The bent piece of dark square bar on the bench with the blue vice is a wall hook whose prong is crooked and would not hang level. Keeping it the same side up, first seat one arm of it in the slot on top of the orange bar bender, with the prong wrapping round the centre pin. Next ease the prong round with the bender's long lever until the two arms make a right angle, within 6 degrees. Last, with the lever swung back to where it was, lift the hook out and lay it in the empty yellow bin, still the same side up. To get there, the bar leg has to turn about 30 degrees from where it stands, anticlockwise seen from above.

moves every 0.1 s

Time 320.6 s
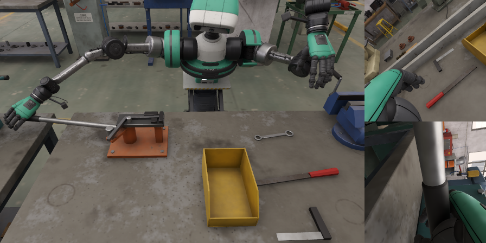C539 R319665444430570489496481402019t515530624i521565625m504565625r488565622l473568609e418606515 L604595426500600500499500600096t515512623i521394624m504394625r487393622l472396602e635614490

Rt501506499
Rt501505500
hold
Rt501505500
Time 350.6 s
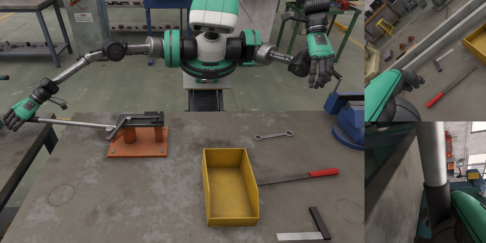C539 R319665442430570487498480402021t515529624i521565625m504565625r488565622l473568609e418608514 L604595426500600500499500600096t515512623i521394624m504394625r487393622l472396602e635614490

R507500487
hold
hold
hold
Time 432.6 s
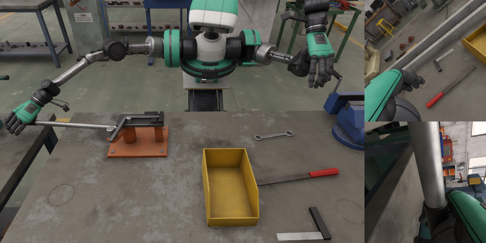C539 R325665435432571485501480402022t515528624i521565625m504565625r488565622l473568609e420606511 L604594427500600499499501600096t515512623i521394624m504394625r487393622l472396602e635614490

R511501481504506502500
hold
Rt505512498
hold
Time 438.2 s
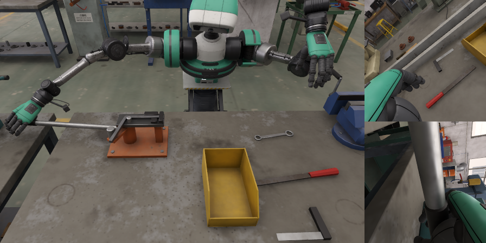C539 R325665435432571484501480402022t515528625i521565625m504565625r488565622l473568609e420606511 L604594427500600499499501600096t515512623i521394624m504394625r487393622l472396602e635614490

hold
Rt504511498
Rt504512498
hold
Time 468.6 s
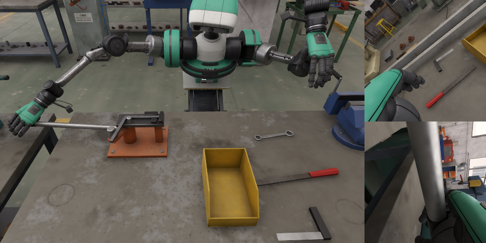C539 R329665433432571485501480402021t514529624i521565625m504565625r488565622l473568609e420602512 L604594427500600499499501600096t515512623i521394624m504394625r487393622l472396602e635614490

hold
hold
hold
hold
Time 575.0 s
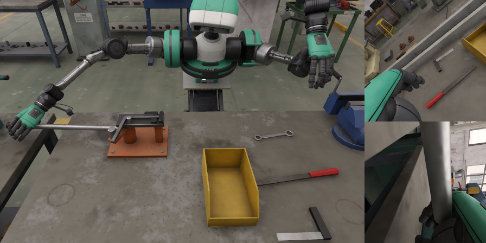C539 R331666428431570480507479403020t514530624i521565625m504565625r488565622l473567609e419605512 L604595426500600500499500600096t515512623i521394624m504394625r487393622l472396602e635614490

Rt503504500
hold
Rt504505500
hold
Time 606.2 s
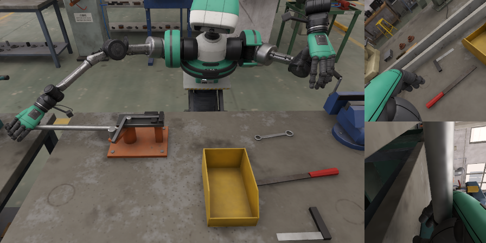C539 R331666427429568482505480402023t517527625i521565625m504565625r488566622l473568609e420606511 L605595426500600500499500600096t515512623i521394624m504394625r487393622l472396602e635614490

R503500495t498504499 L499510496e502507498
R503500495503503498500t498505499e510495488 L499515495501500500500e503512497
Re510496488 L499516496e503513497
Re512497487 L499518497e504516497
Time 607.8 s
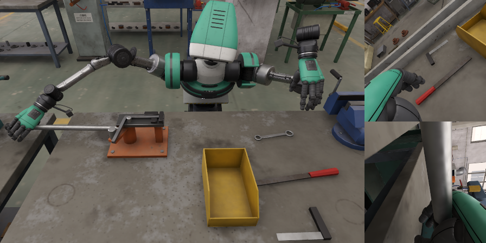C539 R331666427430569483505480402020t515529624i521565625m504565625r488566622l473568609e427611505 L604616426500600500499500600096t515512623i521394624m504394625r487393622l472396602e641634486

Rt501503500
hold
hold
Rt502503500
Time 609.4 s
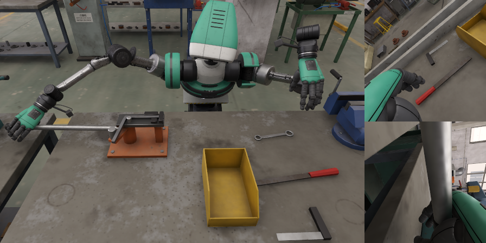C539 R331666427430569482505480402022t515528625i521565625m504565625r488566622l473568609e426611506 L604616426500600500499500600096t515512623i521394624m504394625r487393622l472396602e641634486

hold
hold
Rt501504499
hold
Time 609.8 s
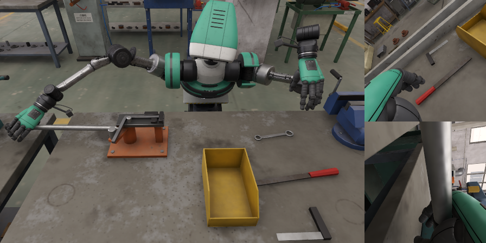C539 R331666427430569481506479402022t515528625i521565625m504565625r488566622l473568609e426612506 L604616426500600500499500600096t515512623i521394624m504394625r487393622l472396602e641634486

Rt501505499
hold
R502501493
R503501493502503500500t500504500 L500502497
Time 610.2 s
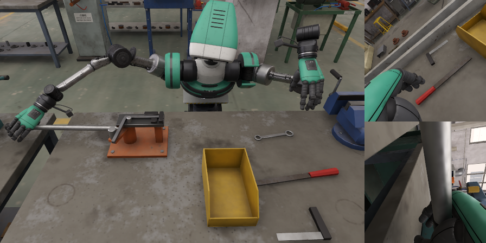C539 R331666427430569481506479402021t515529624i521565625m504565625r488566622l473568609e426612506 L604616426500600500499500600096t515512623i521394624m504394625r487393622l472396602e641634486

hold
R502502492502503500500
hold
hold
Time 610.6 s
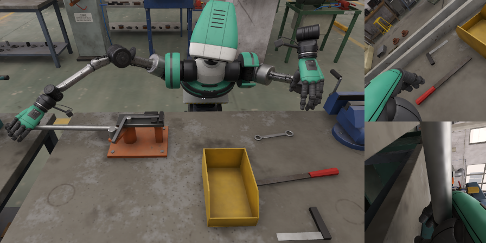C539 R331666426430569481506479402021t514528624i521565625m504565625r488566622l473568609e426612506 L604616426500600500499500600096t515512623i521394624m504394625r487393622l472396602e641634486

Rt501505500
hold
Rt502505500
hold
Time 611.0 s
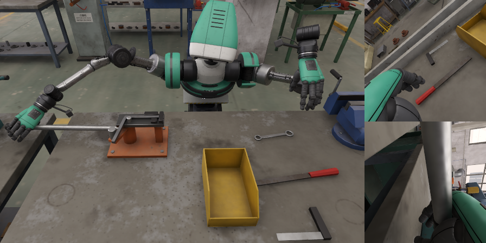C539 R331666426430569480506479402022t514528625i521565625m504565625r488566622l473568609e426612506 L604616426500600500499500600096t515512623i521394624m504394625r487393622l472396602e641634486

hold
R503501492
hold
Rt501506499
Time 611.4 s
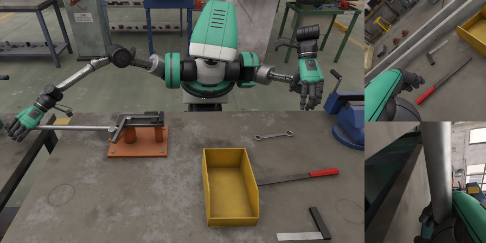C539 R331666426431569480506479402022t515528625i521565625m504565625r488566622l473568609e426612506 L604616426500600500499500600096t515512623i521394624m504394625r487393622l472396602e641634486

hold
R503501491
hold
hold
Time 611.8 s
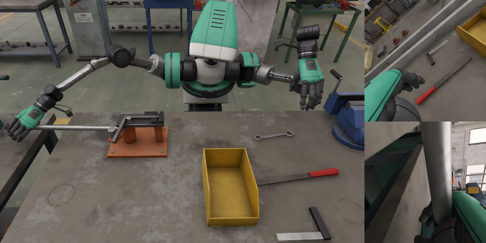C539 R331666426430569480507479403020t515529624i521565625m504565625r488566622l473568609e426612506 L604616426500600500499500600096t515512623i521394624m504394625r487393622l472396602e641634486

hold
hold
Rt501504499
R503502491503503500500
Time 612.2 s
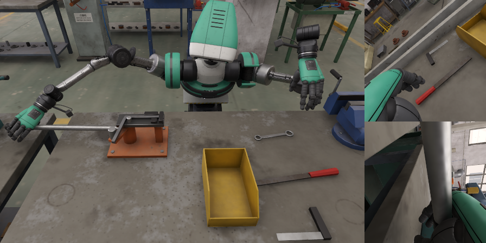C539 R331666426431569480507479403020t515529624i521565625m504565625r488566622l473568609e425612506 L604616426500600500499500600096t515512623i521394624m504394625r487393622l472396602e641634486

hold
R503502491
hold
hold
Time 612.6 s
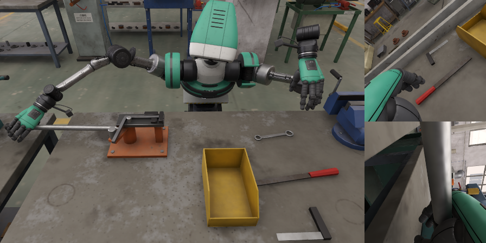C539 R331666426431569480508479403021t515529624i521565625m504565625r488566622l473568609e425612506 L604616426500600500499500600096t515512623i521394624m504394625r487393622l472396602e641634486

Rt501504500
hold
hold
hold
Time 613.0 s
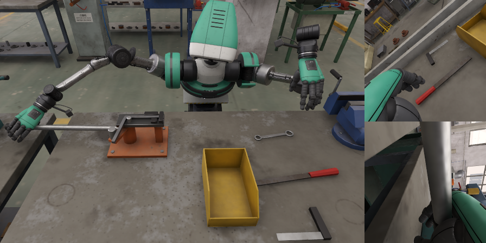C539 R331666426431569479508479403022t515528624i521565625m504565625r488566622l473568609e425612506 L604616426500600500499500600096t515512623i521394624m504394625r487393622l472396602e641634486

hold
hold
R503502490
Rt502506500
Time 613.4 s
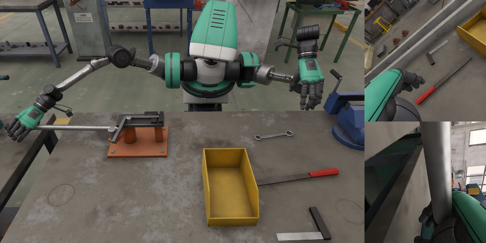C539 R331666426431569480508479403022t515528624i521565625m504565625r488566622l473568609e426612506 L604616426500600500499500600096t515512623i521394624m504394625r487393622l472396602e641634486

hold
L500502496
hold
hold
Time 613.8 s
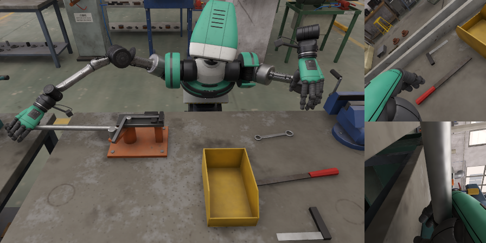C539 R331666426431569479508479403022t515528625i521565625m504565625r488566622l473568609e425613506 L604616426500600500499500600096t515512623i521394624m504394625r487393622l472396602e641634486

Rt501507499
hold
hold
hold
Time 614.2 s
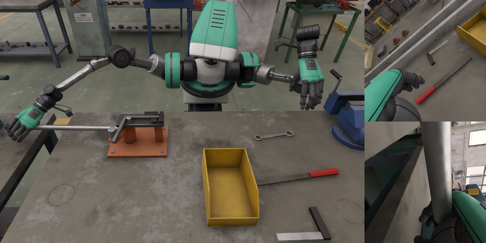C539 R331666426431569479508479403021t515529624i521565625m504565625r488566622l473568609e425613506 L604616426500600500499500600096t515512623i521394624m504394625r487393622l472396602e641634486

hold
Rt502507499
hold
hold
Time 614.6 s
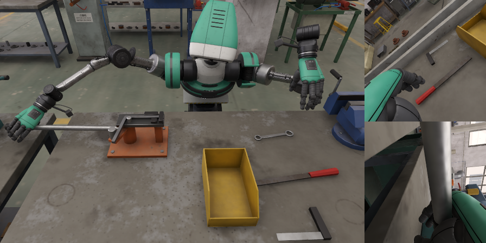C539 R331666426431569479508478403021t515529624i521565625m504565625r488566622l473568609e425613506 L604616426500600500499500600096t515512623i521394624m504394625r487393622l472396602e641634486

R503502489
hold
hold
hold
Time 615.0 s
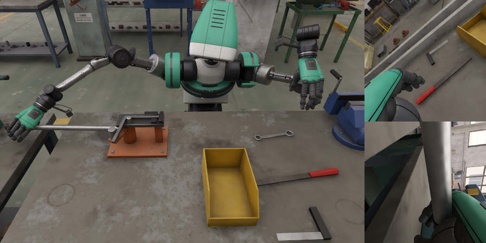C539 R331666426431569479508478403020t515529624i521565625m504565625r488566622l473568609e425613506 L604616426500600500499500600096t515512623i521394624m504394625r487393622l472396602e641634486

Rt501505500
hold
hold
hold
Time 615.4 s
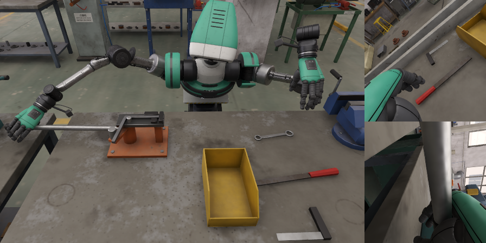C539 R331666426431569478508478403022t515528625i521565625m504565625r488566622l473568609e425613506 L604616426500600500499500600096t515512623i521394624m504394625r487393622l472396602e641634486

R504502489t501507499
hold
Rt501508499
hold
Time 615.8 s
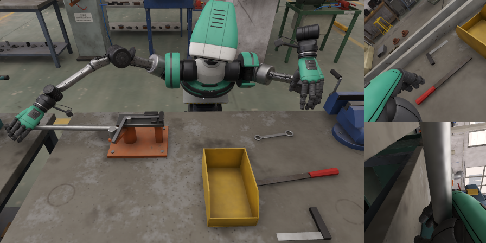C539 R331666426431569478508478403021t515528625i521565625m504565625r488566622l473568609e425613506 L604616426500600500499500600096t515512623i521394624m504394625r487393622l472396602e641634486

Rt501507499
hold
hold
hold
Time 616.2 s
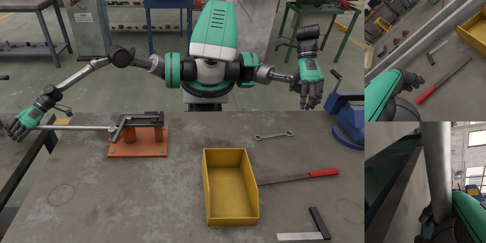C539 R331666426431569478509478403021t515529624i521565625m504565625r488566622l473568609e425613506 L604616426500600500499500600096t515512623i521394624m504394625r487393622l472396602e641634486

hold
hold
hold
Rt502506499
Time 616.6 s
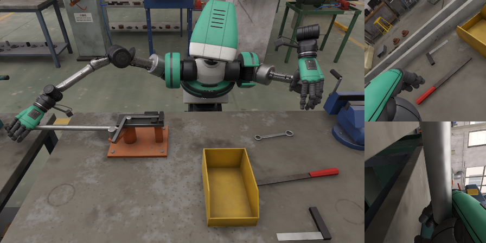C539 R331666426431569478509478403021t515529624i521565625m504565625r488566622l473568609e425613506 L604616426500600500499500600096t515512623i521394624m504394625r487393622l472396602e641634486

hold
R504502489503504501500
hold
R503502489504505500500
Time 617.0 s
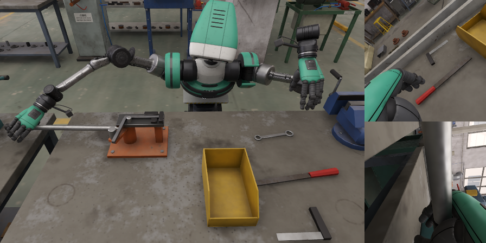C539 R331666426431568477509478403020t515529624i521565625m504565625r488566622l473568609e425613507 L604616426500600500499500600096t515512623i521394624m504394625r487393622l472396602e641634486

hold
hold
Rt501506500
hold
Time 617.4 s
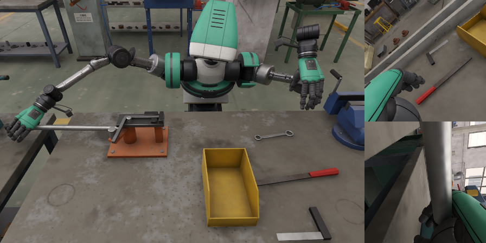C539 R331666426430568478509478403021t515529624i521565625m504565625r488566622l473568609e425613506 L604616426500600500499500600096t515512623i521394624m504394625r487393622l472396602e641634486

Rt501506500
hold
R504502489
hold
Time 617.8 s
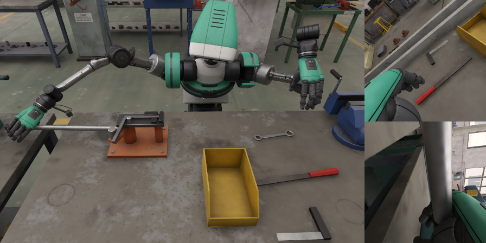C539 R331666426430568478509478403022t515527625i521565625m504565625r488566622l473568609e425613507 L604616426500600500499500600096t515512623i521394624m504394625r487393622l472396602e641634486

Rt501508499
hold
Rt501509499
hold
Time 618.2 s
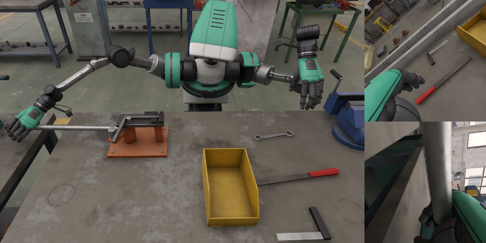C539 R331666426430568478509478403022t515528625i521565625m504565625r488566622l473568609e425613507 L604616426500600500499500600096t515512623i521394624m504394625r487393622l472396602e641634486

hold
R504502488
hold
hold
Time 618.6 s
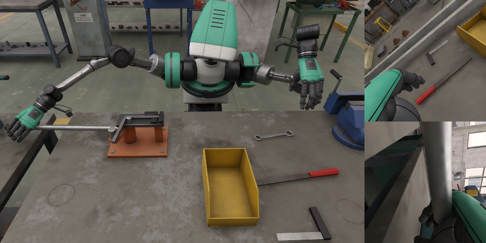C539 R331666426430568478509478403021t515529625i521565625m504565625r488566622l473568609e425613507 L604616426500600500499500600096t515512623i521394624m504394625r487393622l472396602e641634486

hold
hold
hold
hold
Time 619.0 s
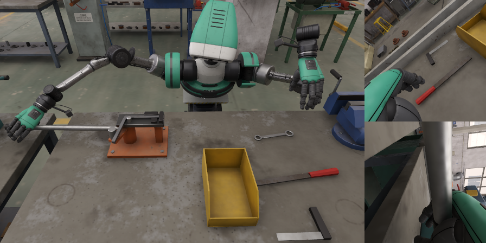C539 R331666426430568478510478403021t515529625i521565625m504565625r488566622l473568609e425613507 L604616426500600500499500600096t515512623i521394624m504394625r487393622l472396602e641634486

hold
Rt502508498
hold
hold
